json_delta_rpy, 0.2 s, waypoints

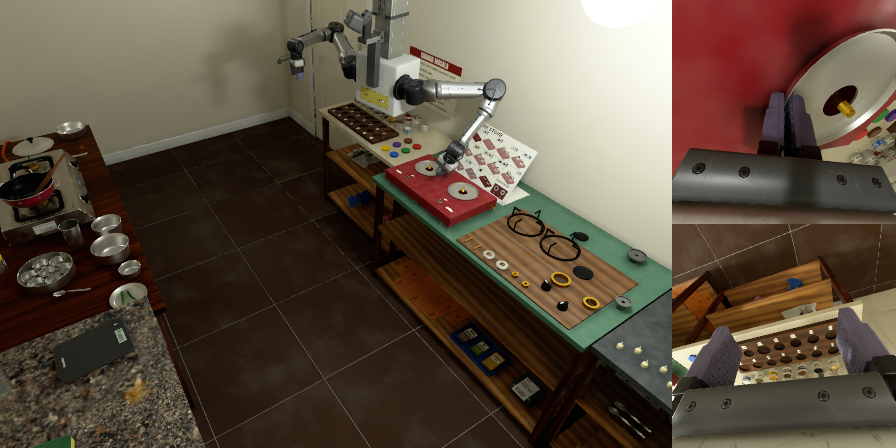R 199 -530 1138, 0 0 -100, -29 -96 0, 94. L 43 459 866, 0 -37 -93, 0 -93 37, 5. Base. Camera 1771 1627 2165, -51 -59 -63, -75 66 -1

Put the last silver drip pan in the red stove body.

{"right": {"position": {"x": 0.2, "y": 0.0, "z": 0.1}}, "left": {"position": {"x": 0.7, "y": -0.7, "z": 0.0}, "grip": 0.17}, "base": {"forward": 0.0, "left": 0.1, "turn_left": 0.0}}
